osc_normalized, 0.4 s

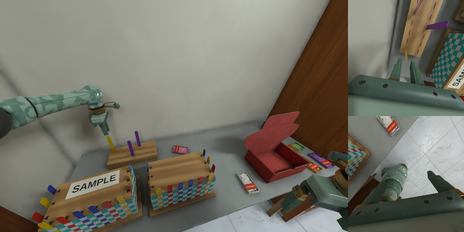R 357 -281 1037, 0 0 -100, 0 -100 0, 110. L 496 522 993, -1 0 -100, -83 -56 1, 22. Base. Camera 146 27 1408, 80 25 -55, 30 -95 0

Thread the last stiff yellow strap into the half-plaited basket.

[0.000, 0.000, 0.000, 0.000, 0.000, 0.000, -1.00, 0.002, 0.002, -0.055, 0.001, -0.002, -0.009, 0.60, 0.000, 0.000, 0.000]
